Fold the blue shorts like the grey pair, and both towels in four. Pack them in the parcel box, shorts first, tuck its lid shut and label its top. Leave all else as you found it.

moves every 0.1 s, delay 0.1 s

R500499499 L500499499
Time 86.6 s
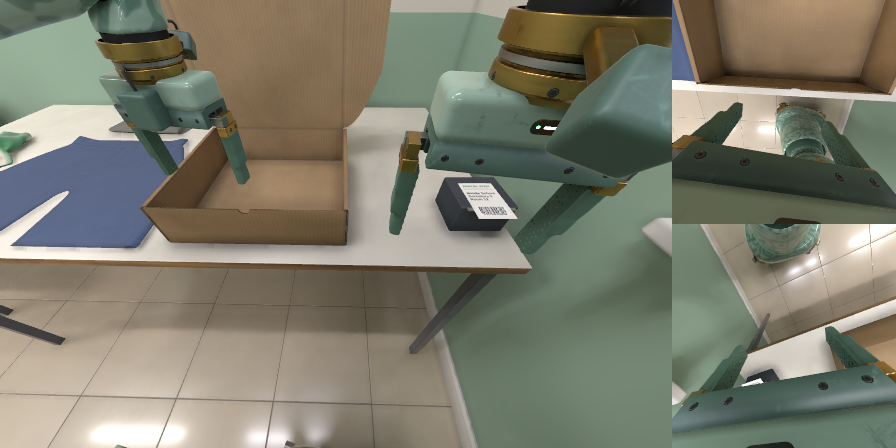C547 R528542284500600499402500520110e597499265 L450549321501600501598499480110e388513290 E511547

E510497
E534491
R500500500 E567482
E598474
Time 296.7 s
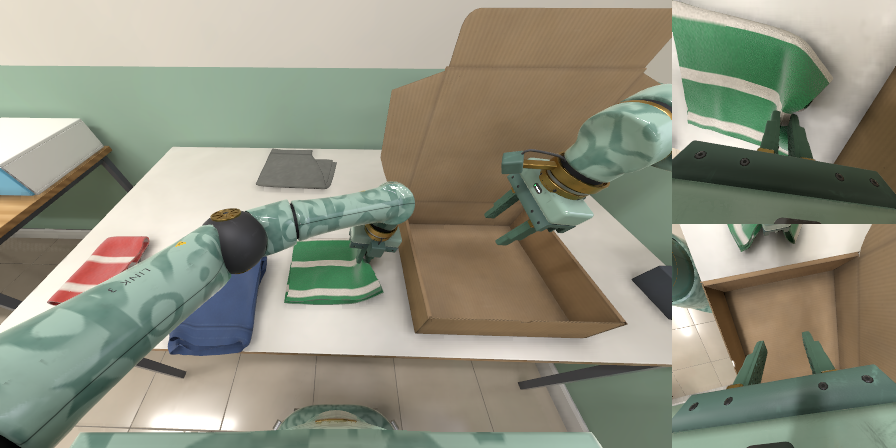C549 R576584319485598515501484599050e631524256 L516629331482598501598518500012e462565299 E500549

hold
hold
hold
hold
L495491500500500496500
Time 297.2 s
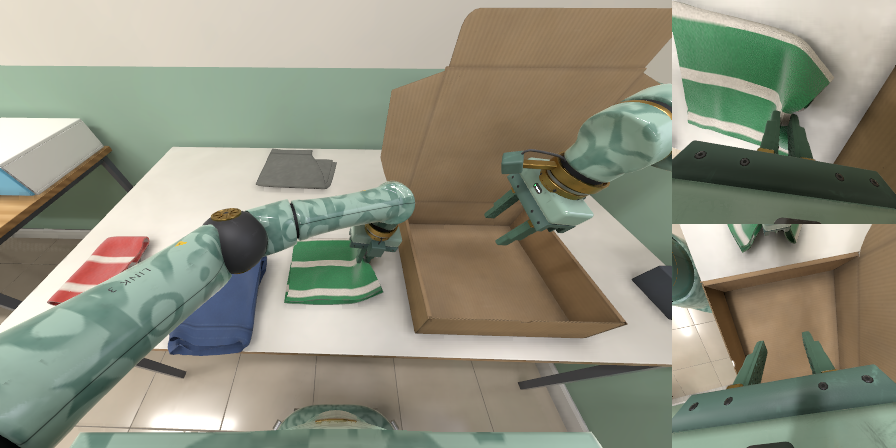C549 R576584319485598515501484599050e631524256 L516629331482598501598518500012e462565299 E500549

L490483500499500493500
L486481500499501492500
L486483500499501492500
L486487500499500492500
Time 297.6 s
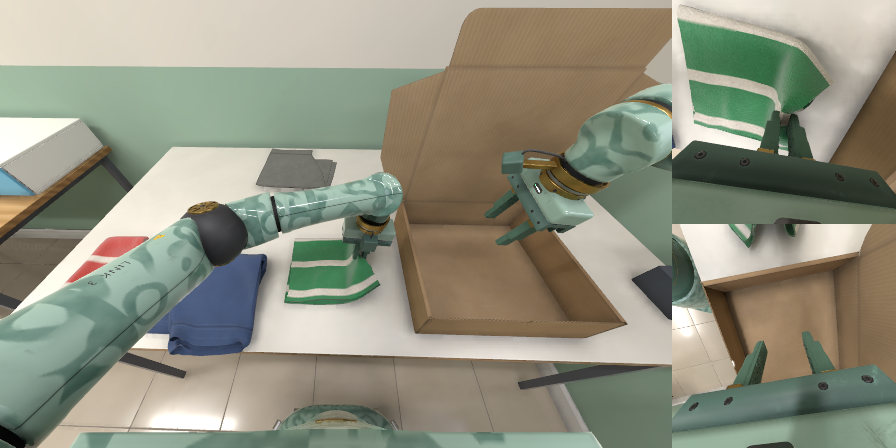C549 R576584319485598515501484599050e631524256 L513623331490600501600510499012e452564302 E500549

L485491500499500492500
L484495500499500491500
L483498500499500490500
L482499499500500489500
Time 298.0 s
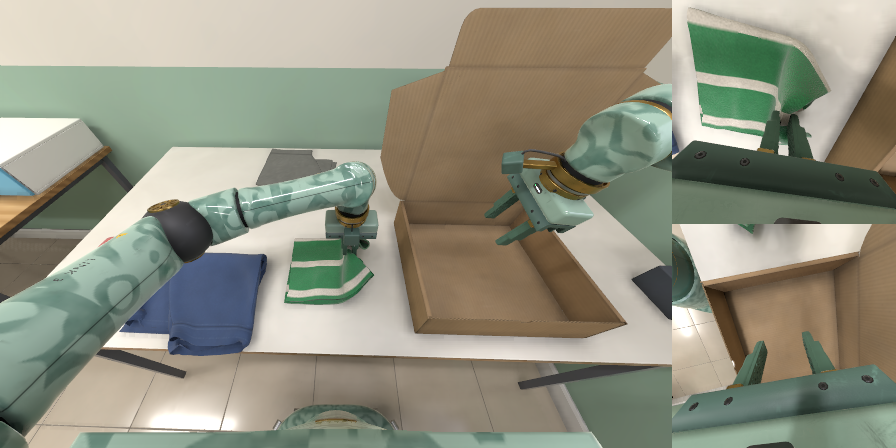C549 R576584319485598515501484599050e631524256 L506619331503600500600497499012e438565303 E500549

L481498499500500488500
L481498500499500488500
L481499500499500488500
L481499500500500489500
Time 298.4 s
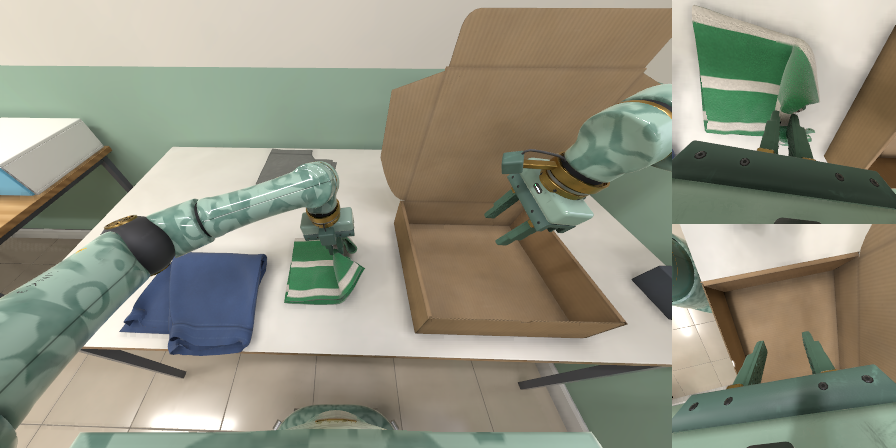C549 R576584319485598515501484599050e631524256 L499618331518598500598482499012e423570299 E500549

L482499500500500489500
L483501499499500488500
L483504499499500488500
L484507500500500489500
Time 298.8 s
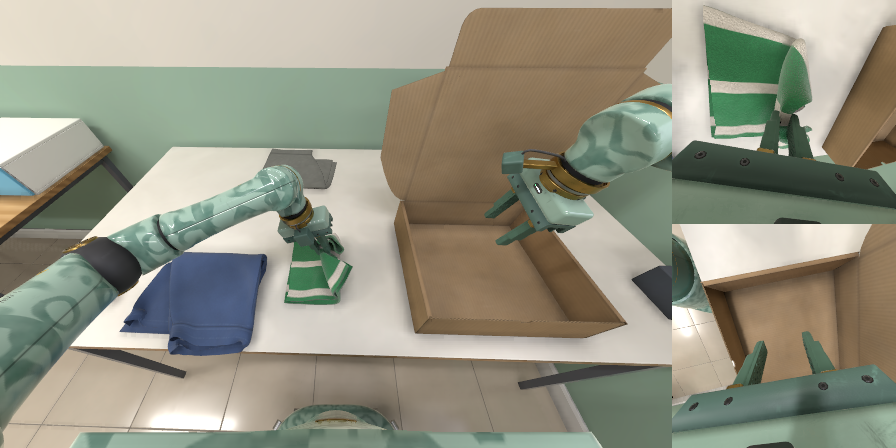C549 R576584319485598516501484599050e631524256 L491618332535594500594465499013e410575292 E500549

L484509500500499489500
L485511500500499488500
L486512500500500488500
L488512499500500488500
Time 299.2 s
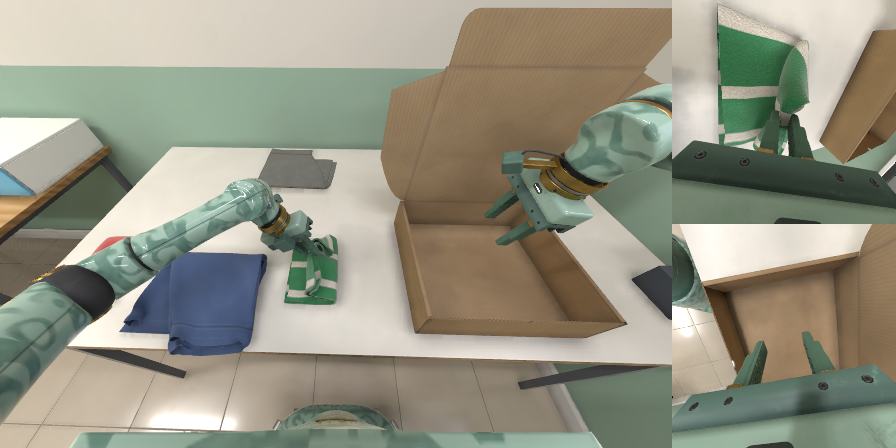C549 R576584319485598515501484599050e631524256 L483622332553585499585447499013e401581283 E500549

L490511499500500489500
L491510500500500492500
L492509500500500494500
L493509500500500495500
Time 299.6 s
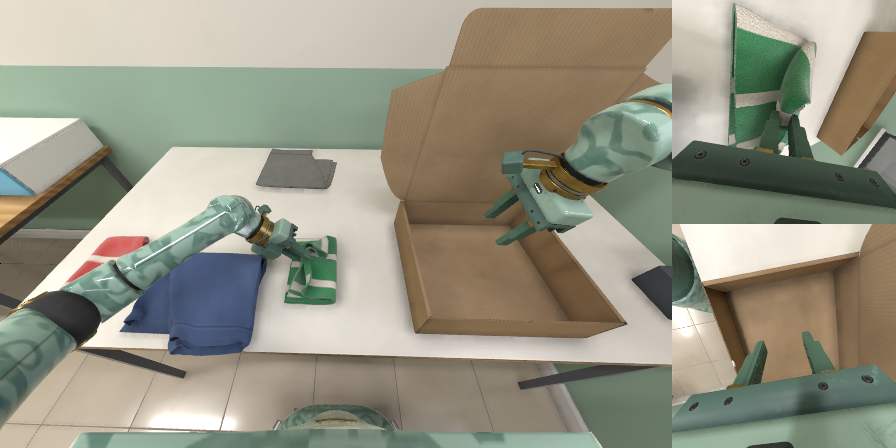C549 R576584319485598516501484599050e631524256 L478627332565576499576435499013e397585276 E500549

L493509500500499496500
L495508499500499496500
L496508500500500496500
hold
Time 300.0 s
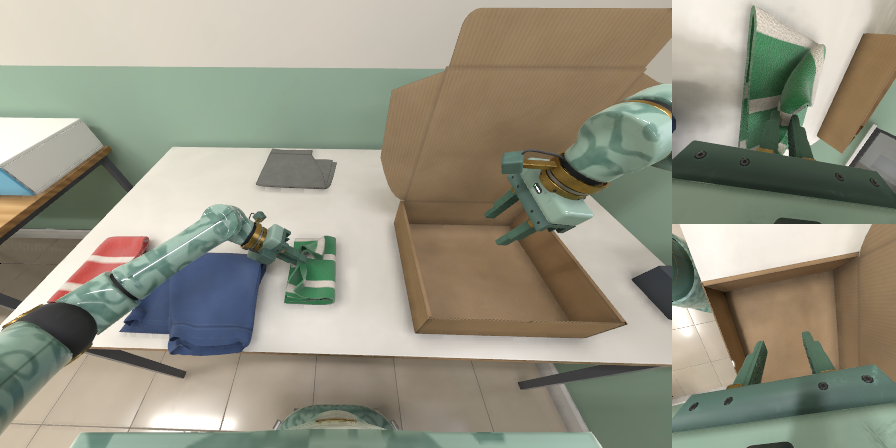C549 R576584319485598516501484599050e631524256 L475631332570571500571430499013e396588272 E500549

L499501499
hold
hold
L500500500
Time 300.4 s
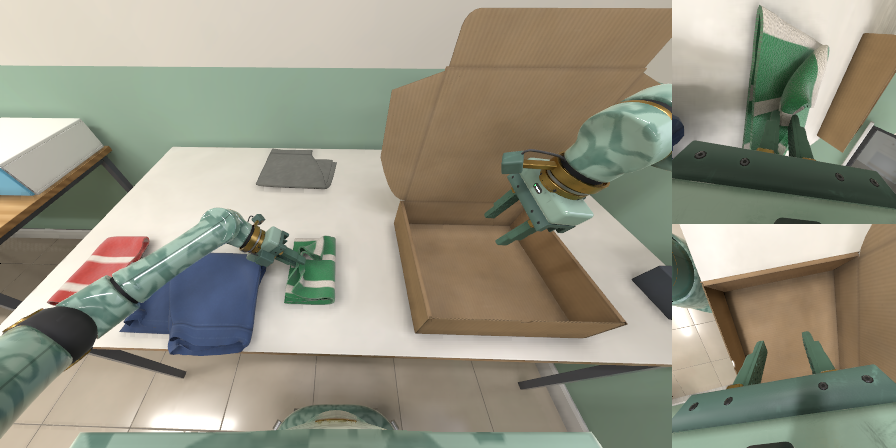C549 R576584319485598515501484599050e631524256 L475633332572570499570428499013e396588272 E500549

L500500500500500500507
hold
L500499500500500502510
L499499500500500503506
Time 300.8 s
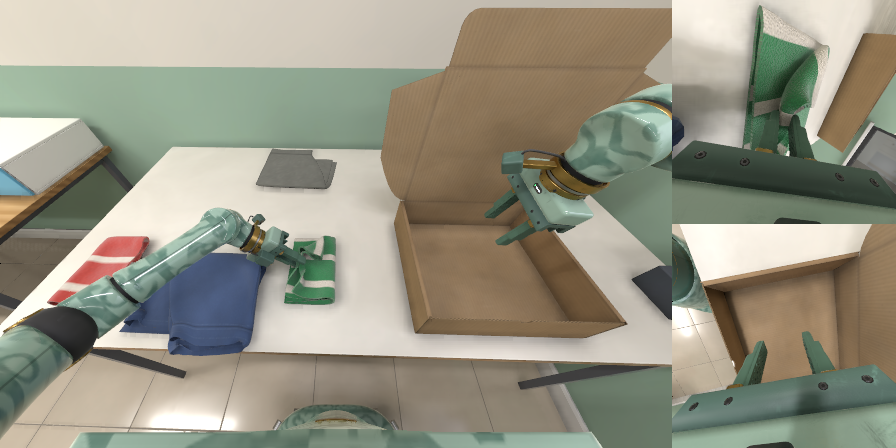C549 R576584319485598515501484599050e631524256 L475633332571570499570429499024e396589272 E500549

L499499499500500502506
L499500499500500502500
L499500500500500503500
L496500500500500507500
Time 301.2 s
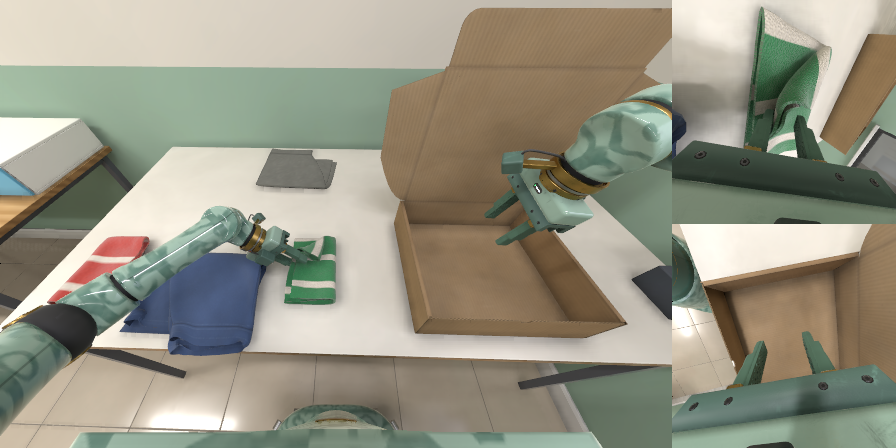C549 R576584319485598515501484599050e631524256 L474633332569572499572431499030e396588273 E500549

L491500500500500511500
L487501500500500513500
L484500500500500513500
L483500499500500513500
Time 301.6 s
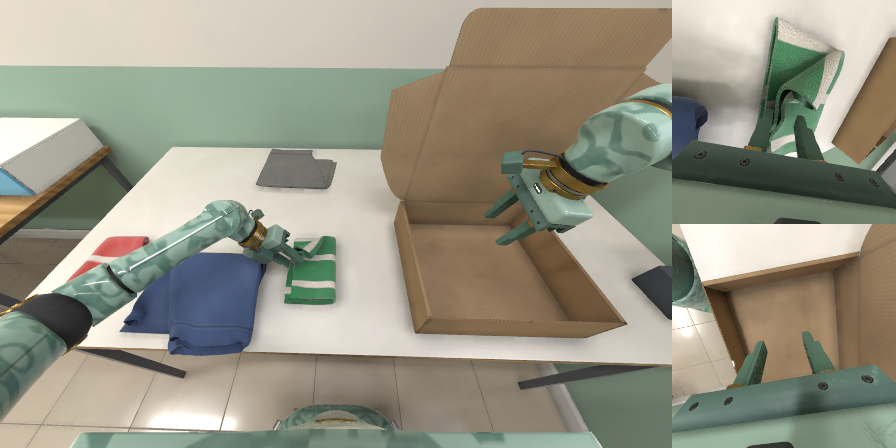C549 R576584319485598516501484599050e631524256 L470633332556583499583444500030e395584275 E500549

L483500499500500513500
L486498500500501513500
L489497500501501513503
L494495499502504512500
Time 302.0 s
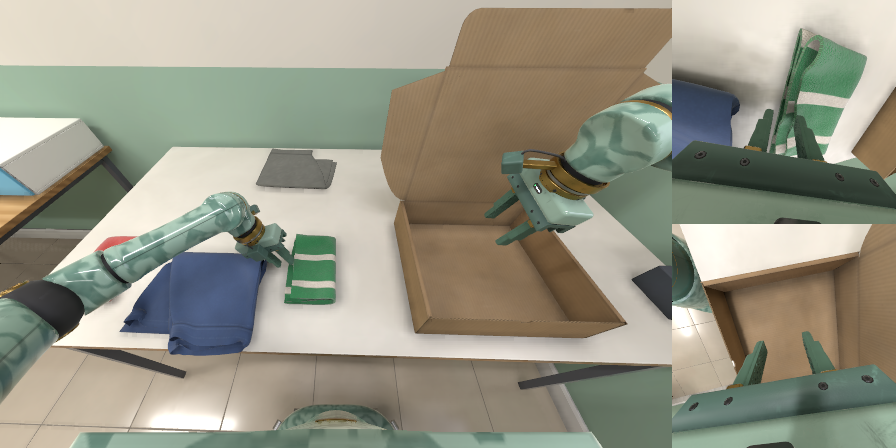C549 R576584319485598515501484599050e631524256 L464633332541591499591459499030e393580278 E500549

L497491499504508512500
L497485498505509511500
L497479496505509511504
L498474495505509511500
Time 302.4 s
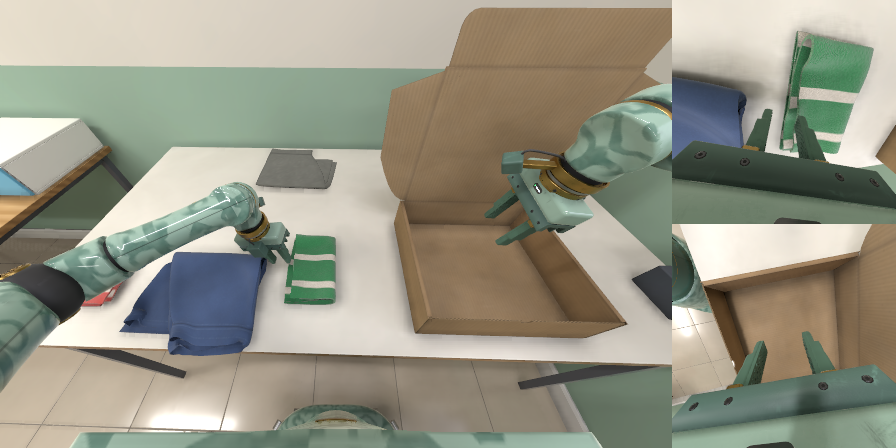C549 R576584319485598515501484599050e631524256 L461628331522597502597478487037e394575282 E500549

L499471495505510511503
L499468495504510511500
L500468495504508510500
L500479496503505506500
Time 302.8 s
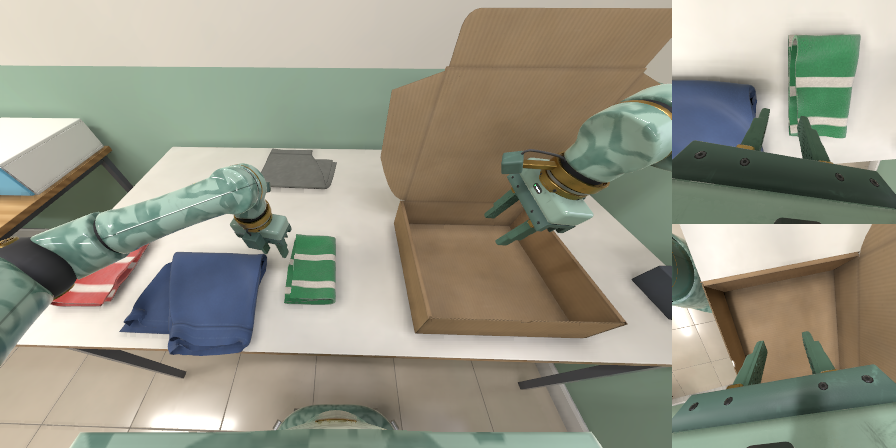C549 R576584319485598515501484599050e631524256 L461615329507599508596496472040e395567288 E500549

L500492498
hold
L500500500499500500500
hold
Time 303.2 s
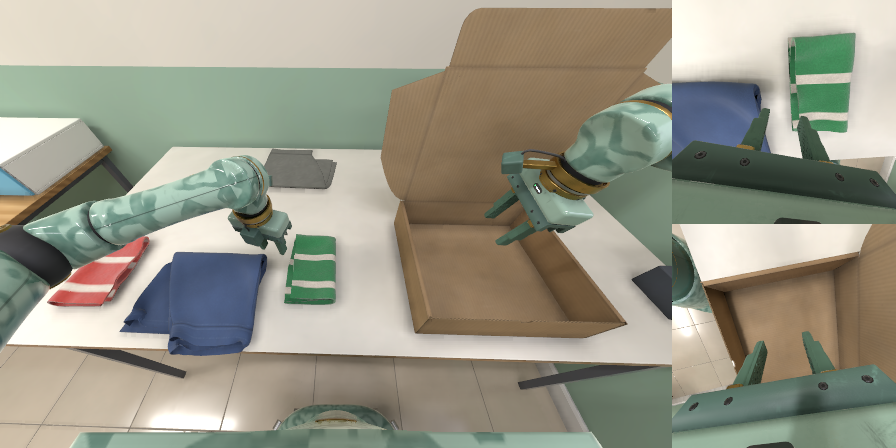C549 R576584319485598515501484599050e631524256 L461611329503599510595500469040e396563290 E500549

hold
hold
B500505500
B501514500
B501523500
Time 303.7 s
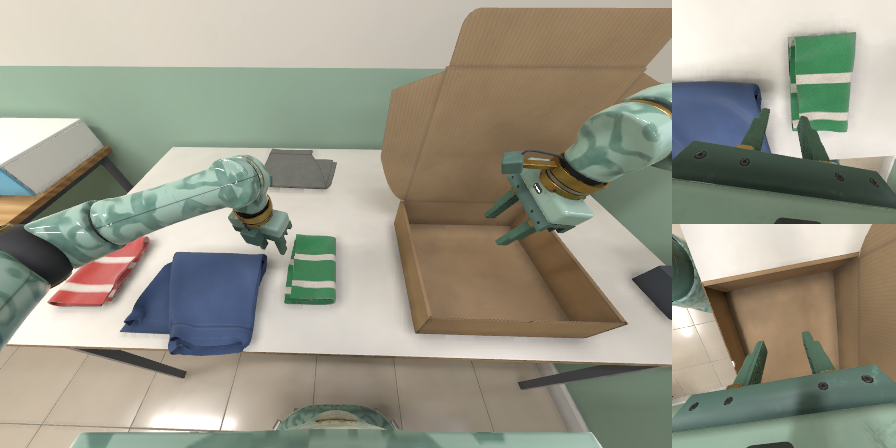C549 R576584319485598515501484599050e630524256 L461611329503600509595500469040e395563290 E500549

B501532500
B502541499
B502548499
B502553500
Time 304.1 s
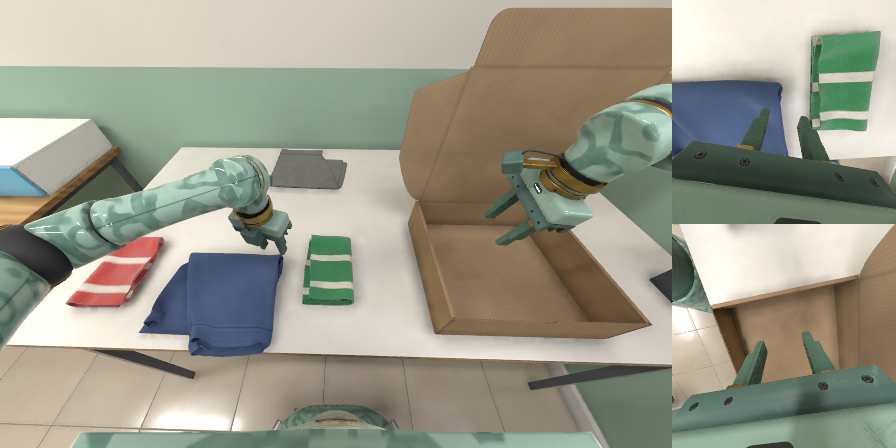C549 R576584320485598516501484599050e628524256 L461611329503600509595500469040e393563290 E500549

B503558500
B503561499
B503562499
B503562500
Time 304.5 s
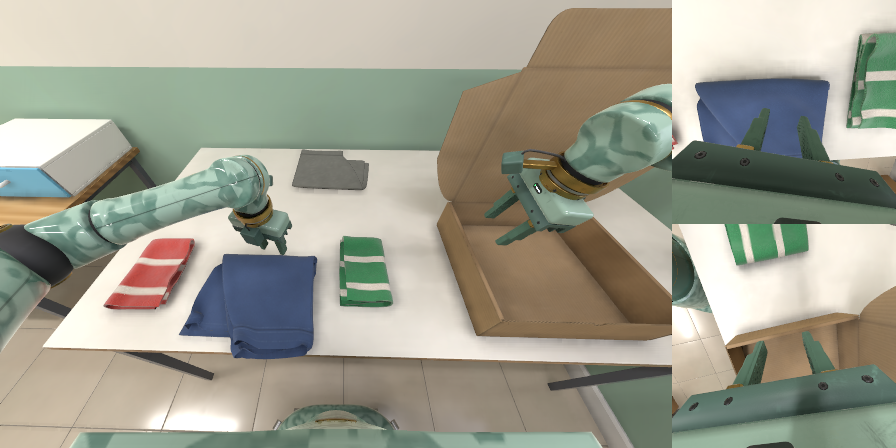C549 R576584319485598515501484599050e631524256 L461611329503600509595500469040e396563290 E500549

B502560500
B502557499
B502551499
B502545500
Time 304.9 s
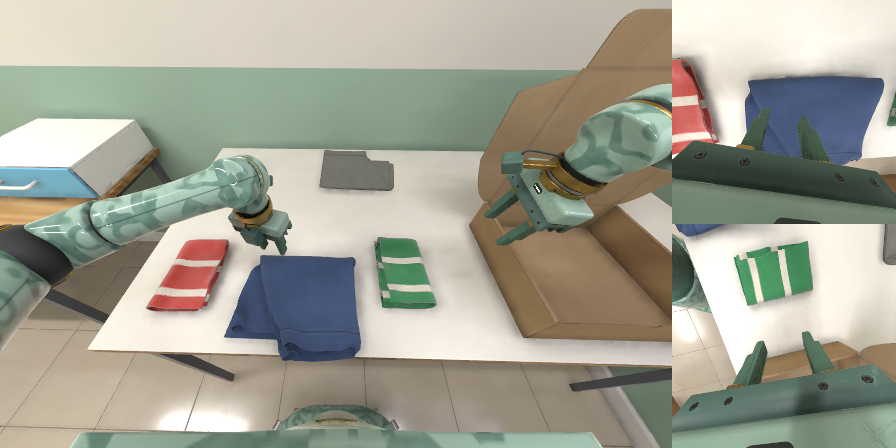C549 R576584319486598515501484599050e628524256 L461611329503600509595499469040e393563290 E500549

B502537500
B501529499
B501519500
B500509500
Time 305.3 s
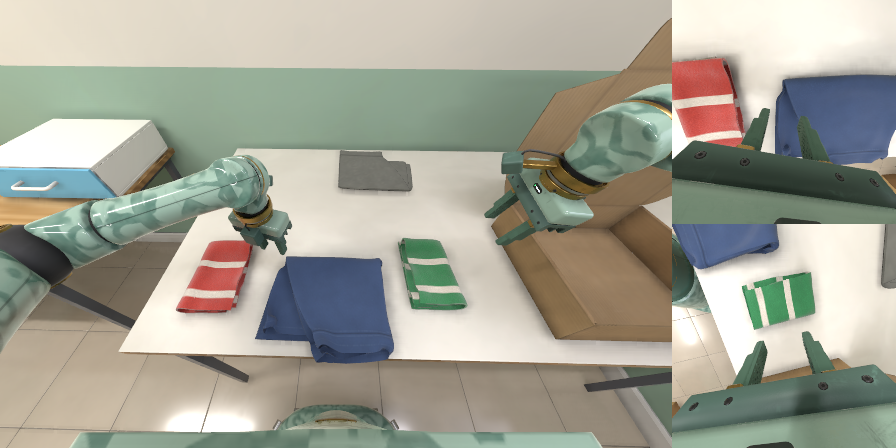C549 R576584319486598515501484599050e632524256 L461611329504600509595499469040e396563290 E500549

hold
hold
hold
hold
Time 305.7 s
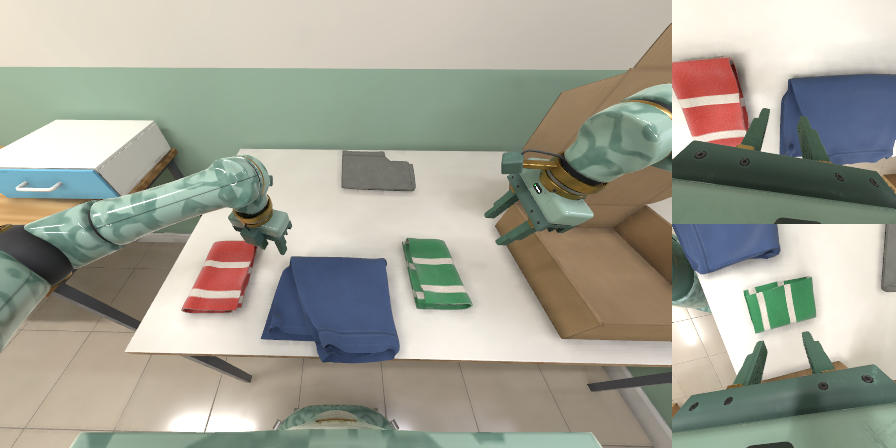C549 R576584320485598516501484599050e631524256 L461611329503600509595500469040e395563290 E500549

R490506503499500499500 L503501501499506500503
R481512506497500499504 L506502503498513500505
R477514507496500498500 L506503504498515500500
R477513507496500498500 L506502504498515500503
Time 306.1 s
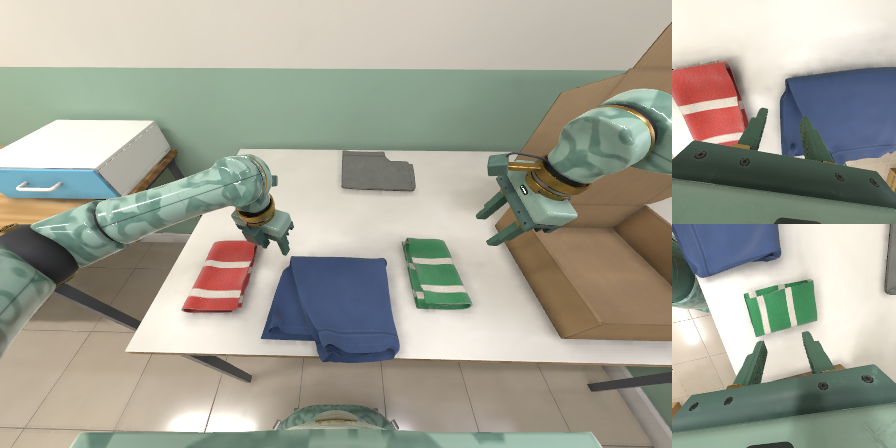C549 R572586321486598513500487599054e628523261 L462612329504600507592499461045e397564291 E500549

R478513506497500499500 L507501503498515499500
R478513507497500499503 L507501503498515499503
R478513507497500498500 L507502503498515500500
R477514507497500498500 L506503503498515500500
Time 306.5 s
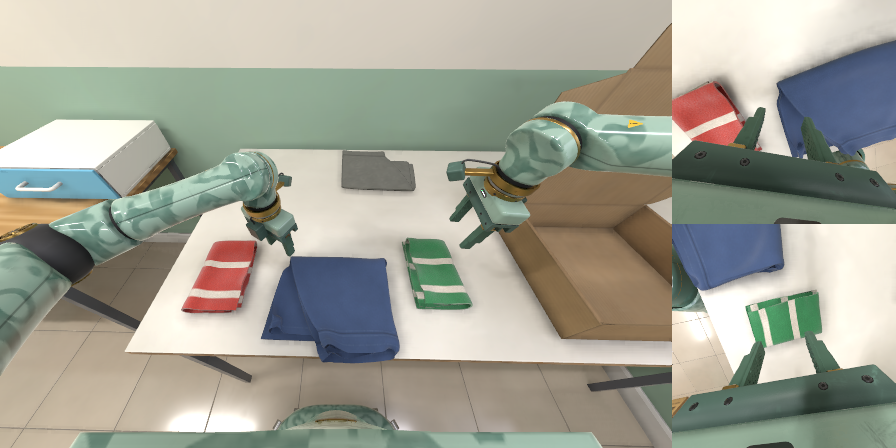C549 R562593324489599507500493600057e621521274 L465613331506600502580497441051e400565292 E500549

R478514507497500499500 L506502503498515500500
R478513507497500499504 L507502503498515500505
R478513507497500498500 L507502504498515500500
R477513507497500498500 L506502503498515500503
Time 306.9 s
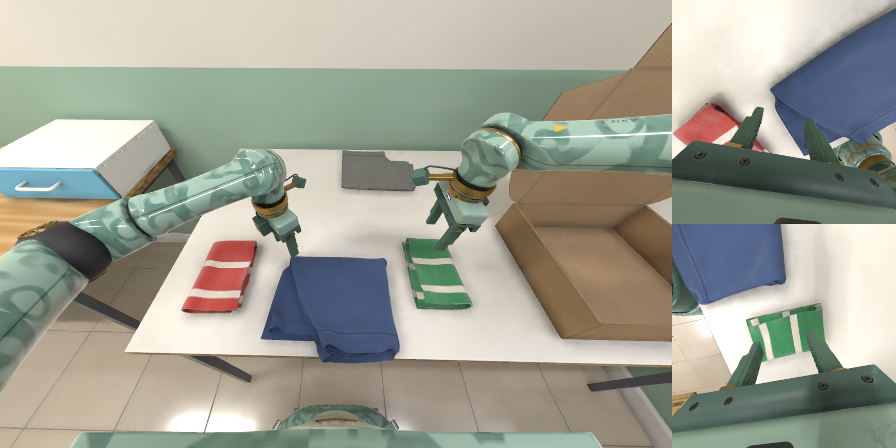C549 R552599327492600502500498600061e612522284 L468614332506600498565495424056e405566294 E500549

R478513507497500499500 L505502503499515500500
R478513506497500499504e475503518 L506502503499515499503
R478513506497500498500e473504518 L507502503498514499500
R478513507497500498500 L506502503498514500500
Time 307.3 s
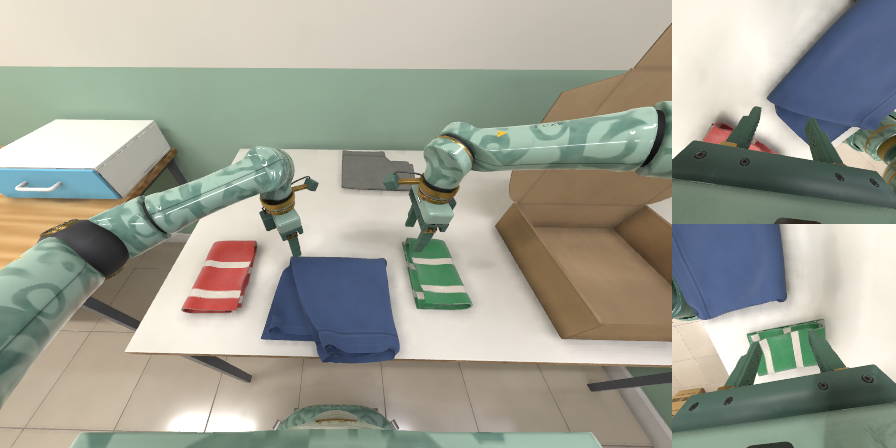C549 R543604330494600497500503600065e601524293 L470615334505600494548492412062e409567296 E500549

R478513507497500499500 L506502504498515500500
R478513507497500499503 L506501504498515500505
R478513507497500498500 L506501503498515500500e514504502
R477513507497500498500 L506502503498515500503
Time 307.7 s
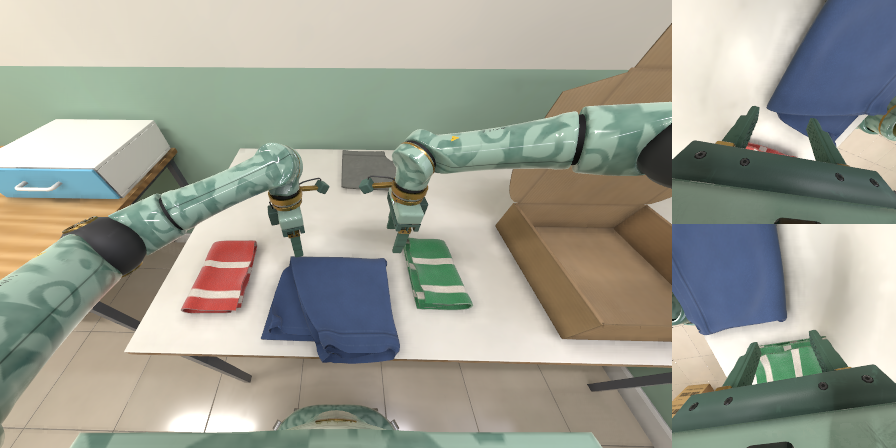C549 R532611333497600491500509600068e589528300 L474616336503599489524488404067e415568298 E500549

R477514507497500499500 L506503503498515500500
R480513507497500499500 L506502503499514500500
R488507504 L504500502499508500500
R496501500500499500503 L501500500
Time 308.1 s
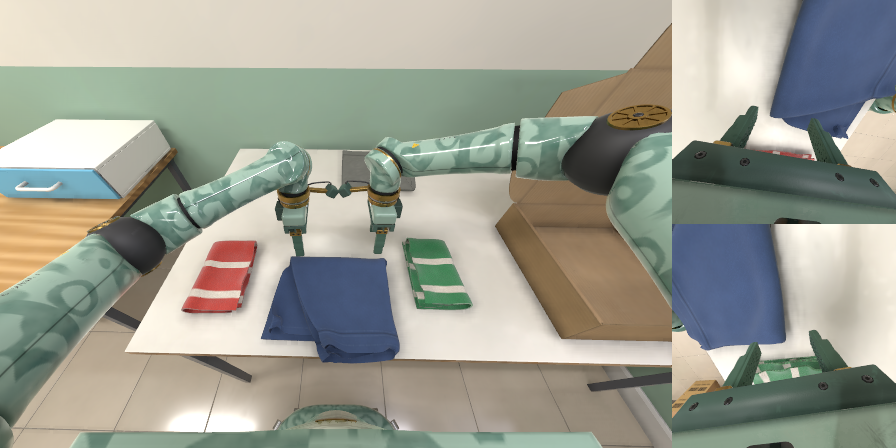C549 R522617337500599485501515599068e576534305 L476618337501599485502485401070e421569299 E500549

hold
R500499500500500500500
hold
hold
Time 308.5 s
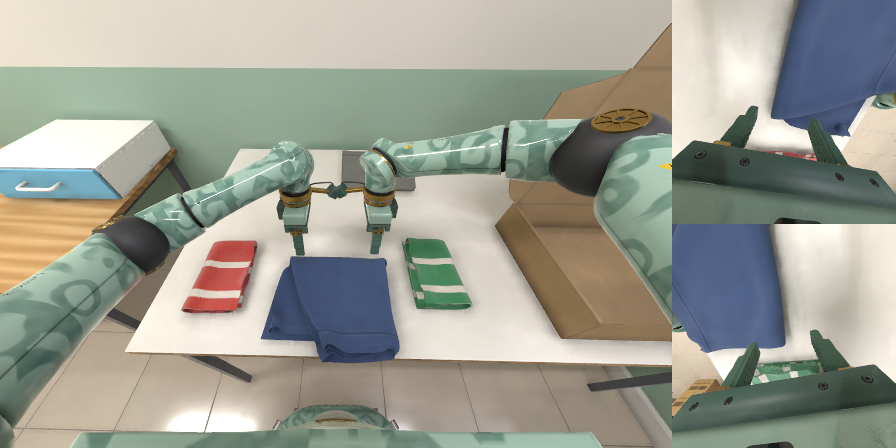C549 R521618337500599485500515599071e575535305 L476618337500599485500485401070e422569299 E500549

hold
R502516493497500500492 L499515496497500500493
R502532487494500500485 L498531493494500500486
R502534488492500500500 L499533494493500500500
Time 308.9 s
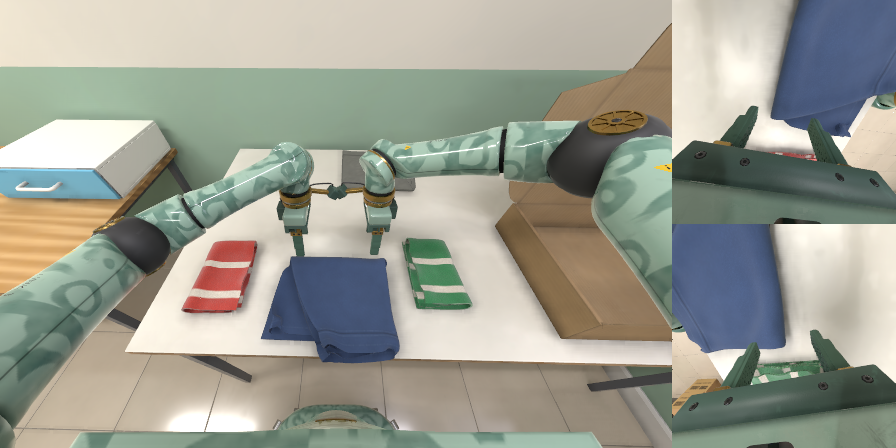C549 R521618337500599484500516599071e574536305 L476618337500599484500484401070e422570299 E500549

R502527491493500500500 L500527495493500500500
R501520494496500500500 L499520496
R500515497 L500514498499500500500
R500512499 L500512500
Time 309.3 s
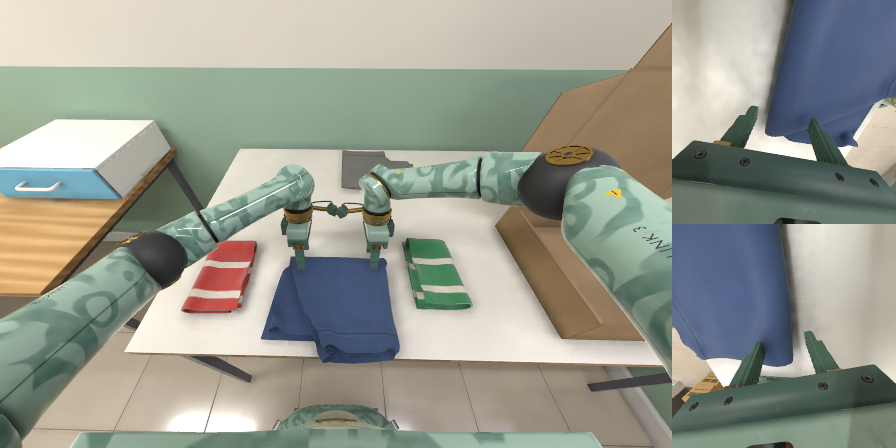C549 R522632332500596474500526596056e571546305 L476632335500596473500473404070e426576296 E500549

R501510500500500500500 L500511500
R501509500 L500508500500500500500
R500507500 L501506499
R499505500500500500500 L500505499
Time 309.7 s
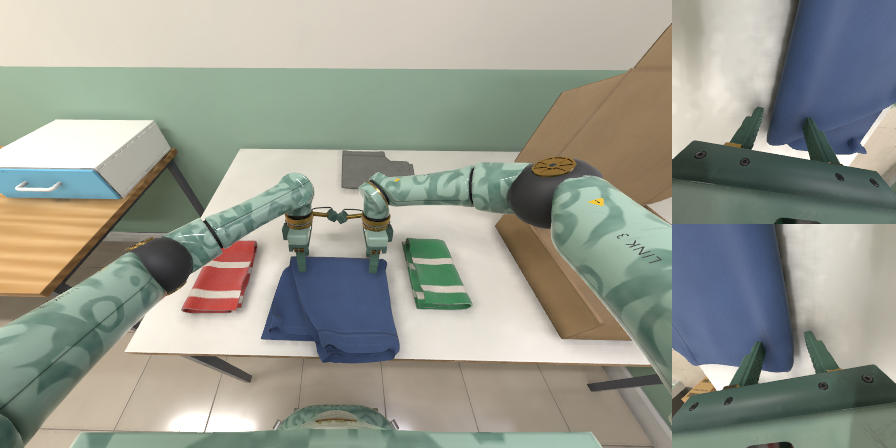C549 R522638332500596473500527596056e570549305 L476638335500596473500473404056e428578296 E500549

L500503500
R500504499499500500500
L500503500499500500500
hold
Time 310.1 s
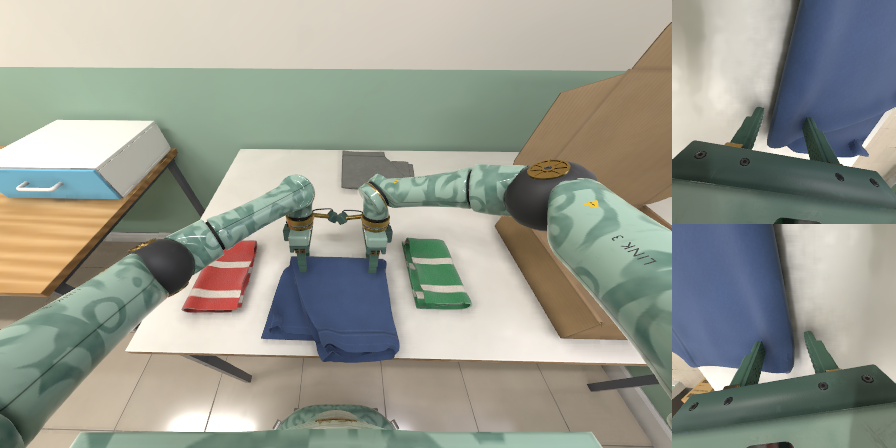C549 R522639333500596473501527596055e569550306 L476639335500596473500473404055e429579296 E500549

hold
R500504498498500500496 L499503498498500500496
R500504497497500500491 L499503497497500500491
R500503495496499500500 L499503496496500500500
R500503494496499500495 L500502496496500500495
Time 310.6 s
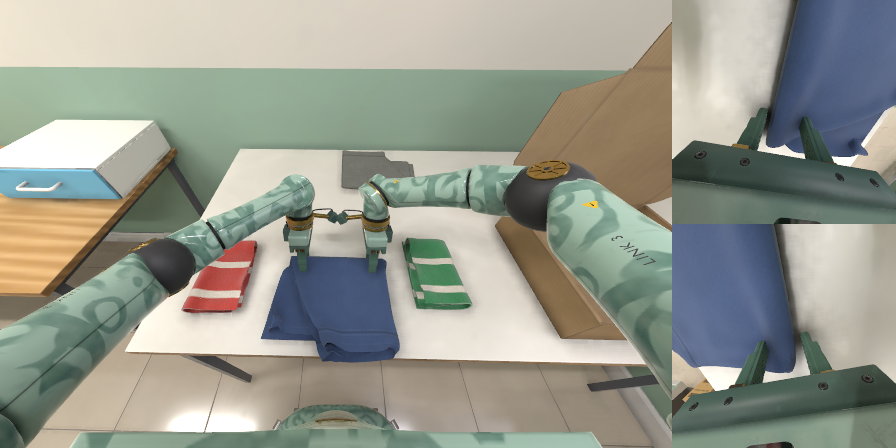C549 R522639333500596472501528596046e569550305 L476639335500596472500472404046e429578296 E500549

R499503493495500499500 L500502495496500500500
R500502494495500499494 L500501495496500500495
R500503493495500500500 L500502494495500500500
R500502494495500500495 L500501495495500500494
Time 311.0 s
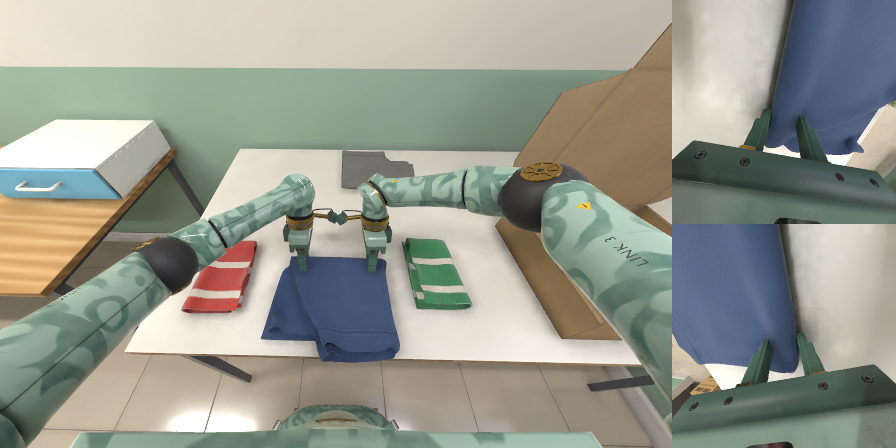C549 R522639331500594467501533594036e568551305 L476639333500595467500467405037e430578296 E500549

R500502493495500500500 L500501494495500500500
R500502494495500500495 L500500495495500500496
R500502494495500500500 L499501496496500500500
R500501495496500500492 L500500497497500500492
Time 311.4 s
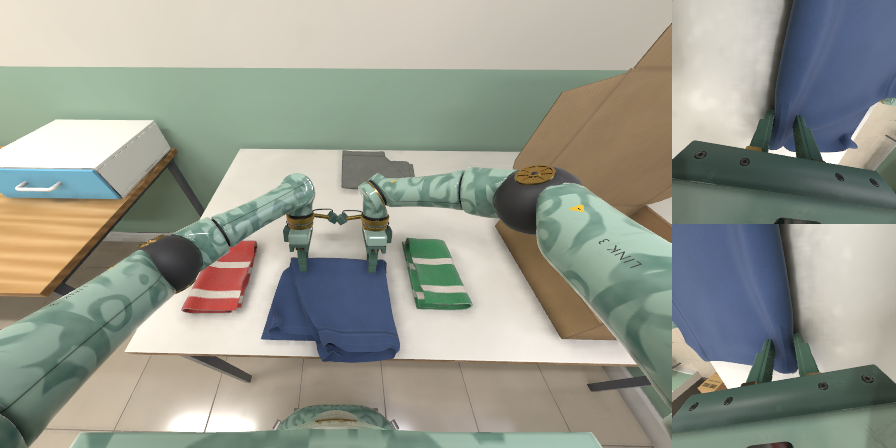C549 R522639330500592462501538592028e566552305 L476639332500592461500461408028e432577297 E500549

R500501494496499499500 L500500496496500500500
R500500496496500499492 L500499497496500500493
R500500497496500500500 L499499498497500500500
R500500498497500500500 L499499498497500500500
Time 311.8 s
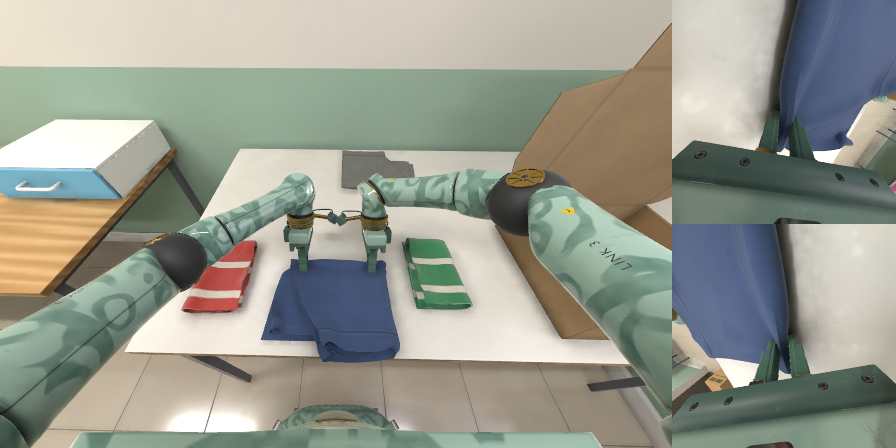C549 R522639329500590457501543590015e564553305 L476639331501590456500456410015e434577297 E500549

R501500498498500500500 L500499499
hold
hold
R500501500500500500493 L500500499500500500493
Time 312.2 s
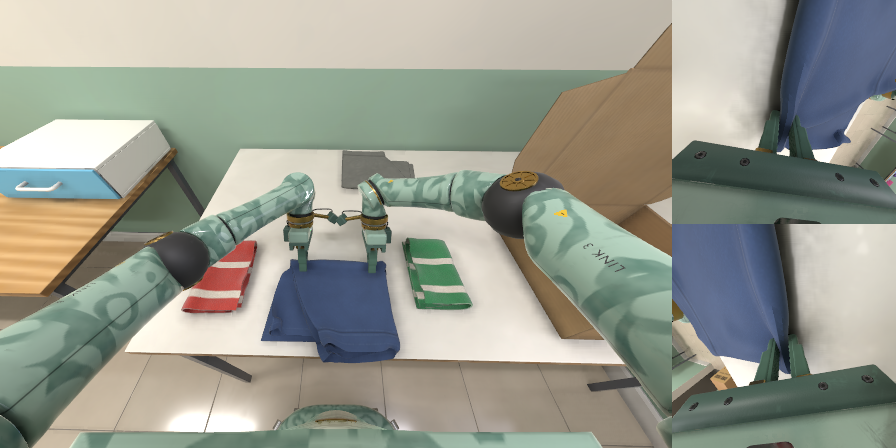C549 R522639328500589454500546589014e563554305 L476639331501589454500454411014e435576297 E500549

R500501500500500500493 L500500499500500500493
R500500499500500500494 L500500499500500500494
R501501500501500500495 L500500500500500501494
R501502500 L500500500500501501494
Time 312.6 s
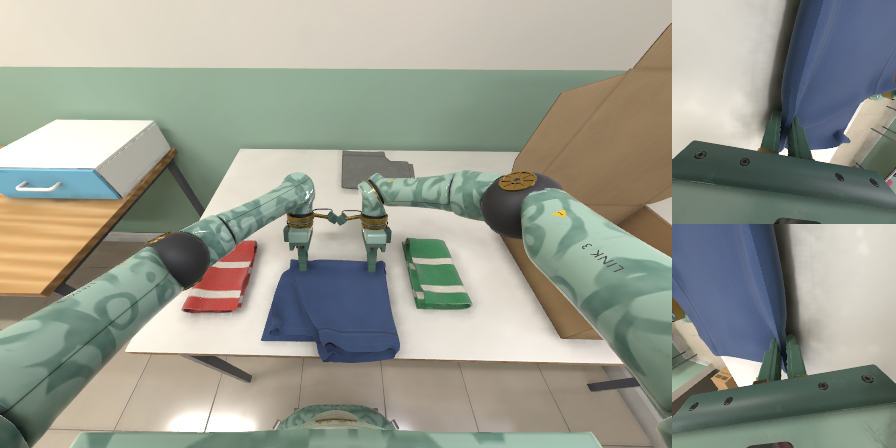C549 R522638328500588453500547588009e563554305 L476639331501589454500454411011e435576297 E500549

hold
hold
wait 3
L499501500
hold
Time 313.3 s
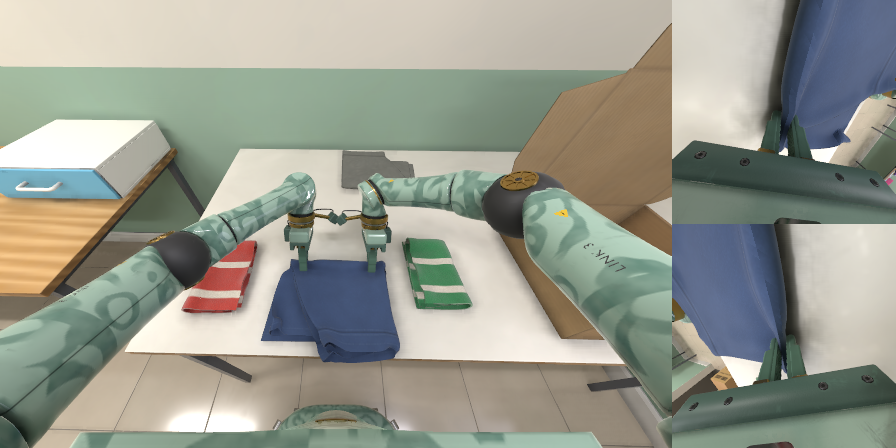C549 R522638328499588453500547588009e563554305 L476639331500589454499454411011e436576298 E500549

hold
hold
R501498500 L499496499501500500500
R501494500502500499500 L499492498
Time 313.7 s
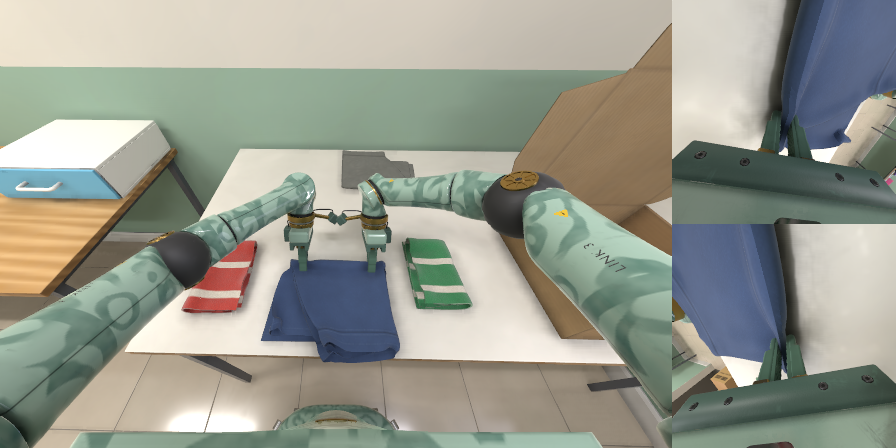C549 R522638328499588453500547588009e563554305 L476639331500589454500454411011e436576297 E500549

R501490499 L500489497501500500500
R501487498502500500500 L500487497501500500500
R500484498503500500500 L500484496503500500500
R500482497504500500500 L499482495504500500500
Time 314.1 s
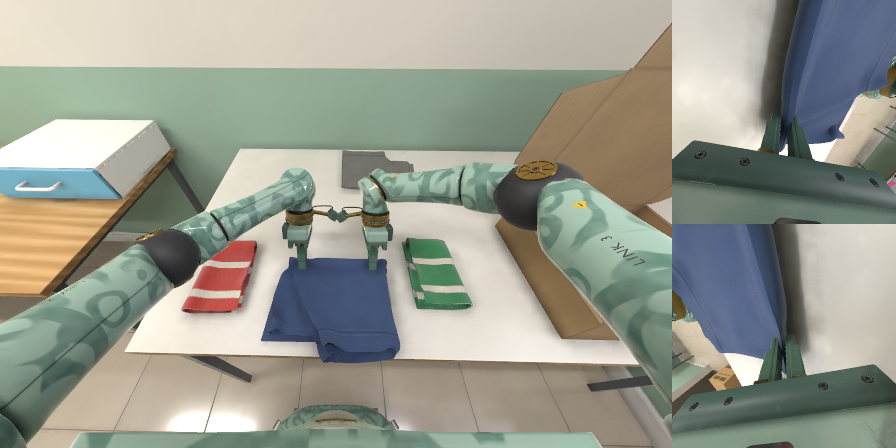C549 R522634327500590456501544590008e566550306 L476634329500590456500456410011e432575298 E500549

R500479495505500500500 L499480493505500500500
R500477493505500500500 L500478491505500500500
R500474491505500500500 L500475489504500500500
R500472490505500500500 L499472489504500500500e483489501
